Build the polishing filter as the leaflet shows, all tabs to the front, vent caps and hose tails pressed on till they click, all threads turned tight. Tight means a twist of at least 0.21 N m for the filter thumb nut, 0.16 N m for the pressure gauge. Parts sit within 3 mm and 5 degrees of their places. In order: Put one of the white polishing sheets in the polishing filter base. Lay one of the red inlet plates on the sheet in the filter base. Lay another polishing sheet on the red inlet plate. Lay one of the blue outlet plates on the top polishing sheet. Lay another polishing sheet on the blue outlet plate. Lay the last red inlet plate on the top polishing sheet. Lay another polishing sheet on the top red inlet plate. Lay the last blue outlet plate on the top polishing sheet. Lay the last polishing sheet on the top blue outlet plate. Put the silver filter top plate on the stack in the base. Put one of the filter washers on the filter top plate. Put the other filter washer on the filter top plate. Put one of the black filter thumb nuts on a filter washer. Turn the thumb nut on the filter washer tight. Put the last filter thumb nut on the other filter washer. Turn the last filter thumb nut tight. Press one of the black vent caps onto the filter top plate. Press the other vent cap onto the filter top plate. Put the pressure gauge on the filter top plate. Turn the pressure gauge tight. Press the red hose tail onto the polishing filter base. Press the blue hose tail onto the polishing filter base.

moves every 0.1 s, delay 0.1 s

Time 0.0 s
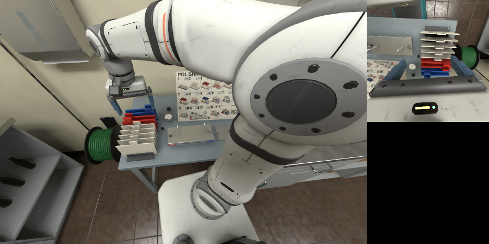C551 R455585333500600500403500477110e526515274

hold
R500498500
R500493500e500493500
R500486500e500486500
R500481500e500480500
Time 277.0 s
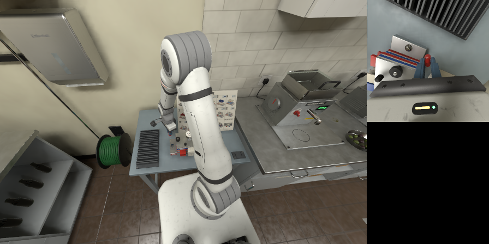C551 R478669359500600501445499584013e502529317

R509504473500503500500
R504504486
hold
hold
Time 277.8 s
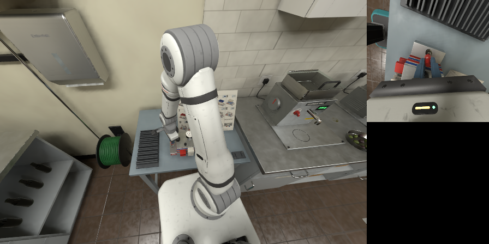C551 R481670349500600501448500586013e502528315

R499511502
R500507501
R500505499
R500504499
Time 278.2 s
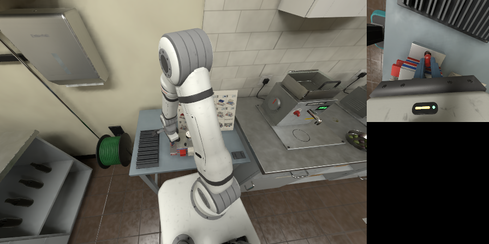C551 R481674350499600500448500586013e500530318

hold
R500501500
hold
hold
R500504500
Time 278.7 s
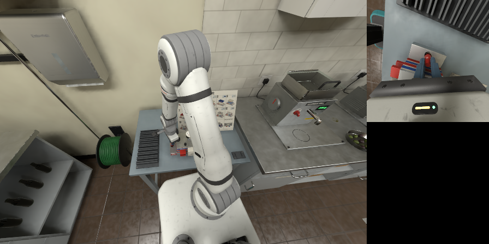C551 R481675350499600500448500586013e500531319

R500508500
R500510500
R500510500
R501510500
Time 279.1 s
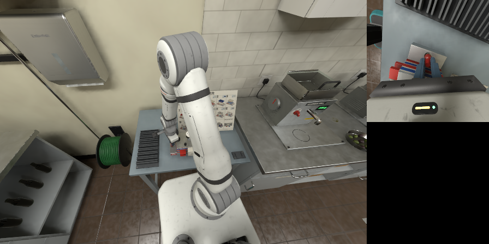C551 R481677350499600500448500586013e499532321

hold
hold
hold
R501504500
R501498500
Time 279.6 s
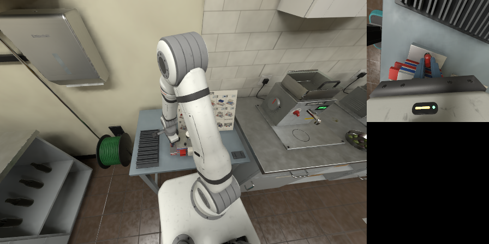C550 R480677350499600500448499586013e499532321

R501497500
hold
hold
R501497500500500499510
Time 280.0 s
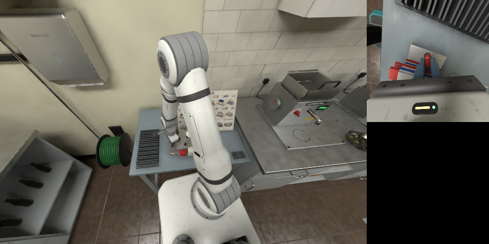C551 R481677350499600500448500586013e499532320

hold
hold
hold
hold
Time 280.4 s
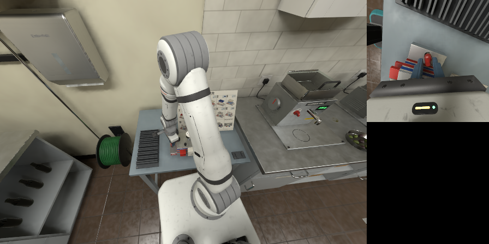C551 R481676350500600500448500586023e499532320

hold
hold
hold
R499484500
R499468503500500500503
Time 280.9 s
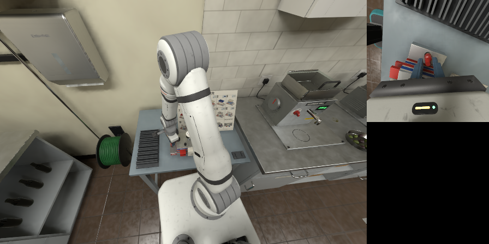C551 R481674350500600500448500586023e500530317

R499463517
R498467535
R497469546
R497469546
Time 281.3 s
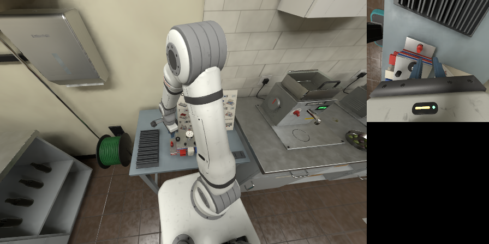C551 R480659362500600500448500586026e506526313

R498468544
R497468544
R497468545
R497468545
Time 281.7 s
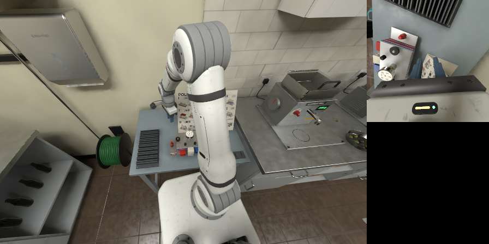C551 R479647379500600500448500586026e508527315

R497468545
R497469545500501500500
R497469546
R498469545
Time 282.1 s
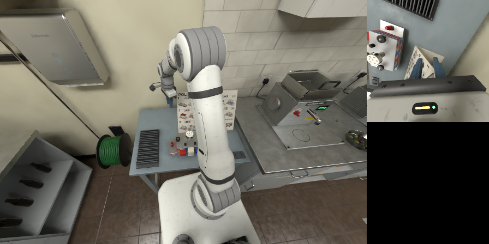C551 R477631401500600499449501586026e508531323

R500471546
R504475547501499500500
R515486546501497500500
R526498542500496500500
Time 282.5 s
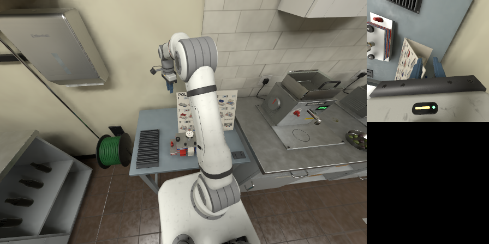C551 R480621420500600500447500585026e508539335

R535513534500496500500
R540524527501495500500
R542529521501495500500
R542530517500495500500
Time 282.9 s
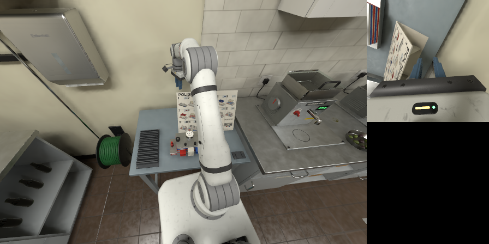C551 R494627432500600500442500582026e512546343

R541532516500496500500
R541534515501496500500
R541535513501496500500
R540535512500496500500
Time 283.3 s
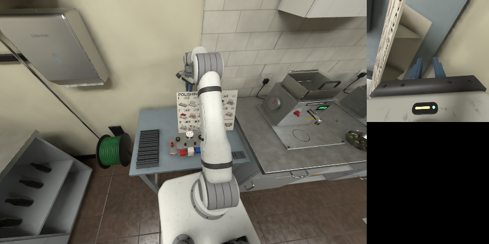C551 R514643439500600500437500577026e521555352

R539536511500497500500
R539537510500497500500
R539537510501497500500
R539537509501497500500
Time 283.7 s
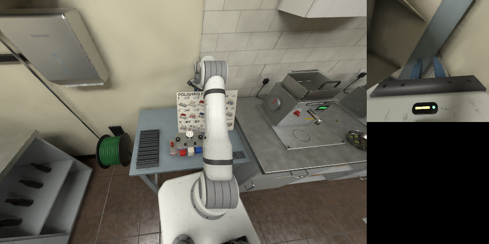C551 R531659444499600500433500574026e530564359

R539538507500496499500
R536537505500493499500
R525532501501491500500
R514523497501491500500
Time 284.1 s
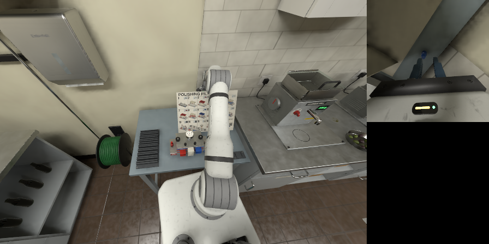C551 R544673446500600499427500569026e536573363

R506512496500494500500
hold
hold
hold
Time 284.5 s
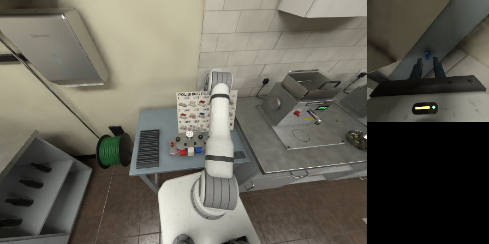C551 R547678445500600499423500563026e538576364

hold
R501508500
R501517499
R501521499
R500518500
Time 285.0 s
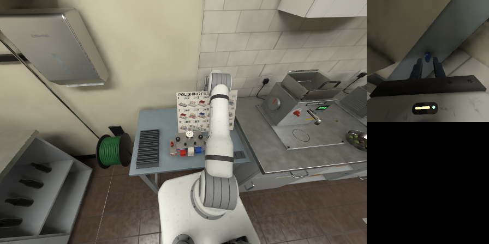C551 R547684445500600499423500564026e538579365

R500511500501500500500
hold
hold
R500499500500500500474
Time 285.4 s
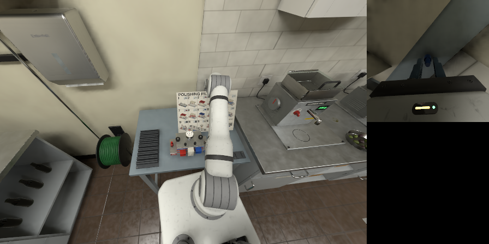C551 R547687445500600500423500564026e538581366

R500500500
hold
hold
hold
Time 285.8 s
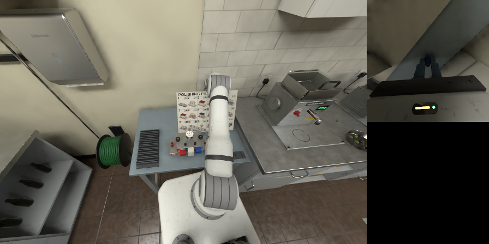C551 R547687445500600500423500564014e538581366

hold
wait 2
R500488500
R500474499500502500500
R497459497500510500500
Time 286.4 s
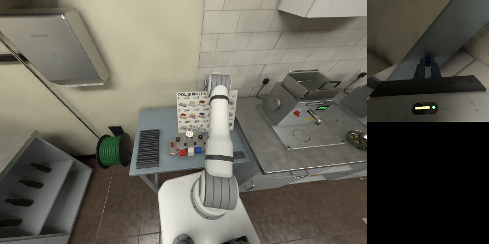C551 R547683445500600500423500564013e538580365

R494451495500518500500
R494447495500516500500
R497447495499510500500
R500447495
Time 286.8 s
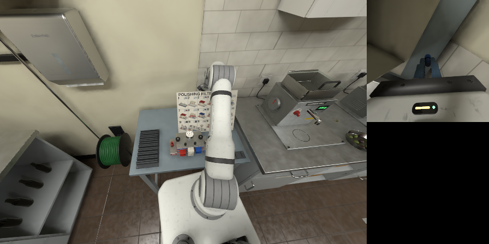C551 R545663443500600501437499578013e537567360

R501446496
R501446496500500500500
R500447495
R500447493500498500500
